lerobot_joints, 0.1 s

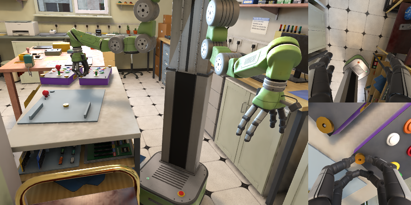R joints 79 1 70 31 128 141 -127, 179 -634 74, 1 14 -99, -99 10 0, 18, tips 18 -16 145, 18 18 145, -18 4 140, -18 -5 140. L joints 38 -11 78 49 113 156 -144, 417 461 139, 0 0 -100, 79 -62 0, 126, tips 18 74 147, 18 -74 147, -18 -74 147, -18 74 147. Torso joints 750. Base. Camera 1109 442 494, -80 -45 -41, -50 86 3
{"right_j1.pos": 78.7, "right_j2.pos": 1.2, "right_j3.pos": 69.5, "right_j4.pos": 31.1, "right_j5.pos": 128.0, "right_j6.pos": 140.9, "right_j7.pos": -126.9, "right_grip.pos": 14, "right_thumb_x.pos": 18.1, "right_thumb_y.pos": -16.0, "right_thumb_z.pos": 144.9, "right_index_x.pos": 18.4, "right_index_y.pos": 17.7, "right_index_z.pos": 145.1, "right_middle_x.pos": -18.4, "right_middle_y.pos": 4.1, "right_middle_z.pos": 140.2, "right_ring_x.pos": -18.4, "right_ring_y.pos": -4.6, "right_ring_z.pos": 140.0, "left_j1.pos": 38.3, "left_j2.pos": -11.0, "left_j3.pos": 78.2, "left_j4.pos": 48.6, "left_j5.pos": 112.7, "left_j6.pos": 156.4, "left_j7.pos": -143.7, "left_grip.pos": 100, "left_thumb_x.pos": 18.4, "left_thumb_y.pos": 74.0, "left_thumb_z.pos": 146.6, "left_index_x.pos": 18.4, "left_index_y.pos": -74.1, "left_index_z.pos": 146.5, "left_middle_x.pos": -18.4, "left_middle_y.pos": -74.1, "left_middle_z.pos": 146.5, "left_ring_x.pos": -18.4, "left_ring_y.pos": 74.1, "left_ring_z.pos": 146.5, "t1.pos": 750.1, "forward.pos": 0.0, "left.pos": 0.0, "turn_left.pos": 0.0}

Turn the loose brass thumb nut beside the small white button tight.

{"right_j1.pos": 79.7, "right_j2.pos": 1.9, "right_j3.pos": 63.1, "right_j4.pos": 40.2, "right_j5.pos": 129.6, "right_j6.pos": 143.5, "right_j7.pos": -98.8, "right_grip.pos": 2, "right_thumb_x.pos": 18.4, "right_thumb_y.pos": 24.5, "right_thumb_z.pos": 116.4, "right_index_x.pos": 18.4, "right_index_y.pos": -36.4, "right_index_z.pos": 99.2, "right_middle_x.pos": -18.4, "right_middle_y.pos": -36.4, "right_middle_z.pos": 104.7, "right_ring_x.pos": -18.4, "right_ring_y.pos": 34.8, "right_ring_z.pos": 105.2, "left_j1.pos": 38.3, "left_j2.pos": -11.0, "left_j3.pos": 78.2, "left_j4.pos": 48.7, "left_j5.pos": 112.7, "left_j6.pos": 156.4, "left_j7.pos": -143.7, "left_grip.pos": 100, "left_thumb_x.pos": 18.4, "left_thumb_y.pos": 74.0, "left_thumb_z.pos": 146.6, "left_index_x.pos": 18.4, "left_index_y.pos": -74.1, "left_index_z.pos": 146.5, "left_middle_x.pos": -18.4, "left_middle_y.pos": -74.1, "left_middle_z.pos": 146.5, "left_ring_x.pos": -18.4, "left_ring_y.pos": 74.1, "left_ring_z.pos": 146.5, "t1.pos": 750.3, "forward.pos": -0.1, "left.pos": 0.0, "turn_left.pos": 0.0}
